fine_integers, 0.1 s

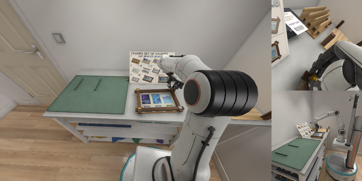R 635 -64 69, -1 -1 -100, 30 -96 0, 15, tips 21 46 176, 34 82 179, 9 83 179, -14 57 94, -30 55 84. Base. Camera 22 168 609, 70 10 -71, 15 -99 0
63455,-6386,6906,31007,4700,-117,1464,2147,4617,17635,3421,8165,17892,897,8258,17894,-1409,5713,9352,-3041,5533,8436,0,0,0

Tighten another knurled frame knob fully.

63419,-6323,6886,31016,4699,-114,0,2499,7953,16482,3066,6585,17234,797,7018,17122,-1410,5713,8954,-2943,5633,8038,2,-11,1
